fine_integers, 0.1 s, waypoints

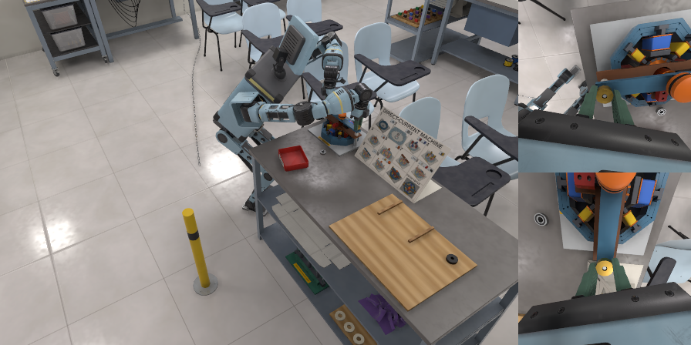R 655 -115 143, 0 0 -100, 27 96 0, 27. L 447 25 143, 0 0 -100, 58 -81 1, 27. Base. Camera 956 -1867 1395, -34 66 -67, 91 42 -4
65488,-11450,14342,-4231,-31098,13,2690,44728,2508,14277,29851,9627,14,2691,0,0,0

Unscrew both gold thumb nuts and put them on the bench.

65468,-11483,15086,-684,-31375,6,1690,44711,2486,14989,29252,11326,29,1690,13,4,-5
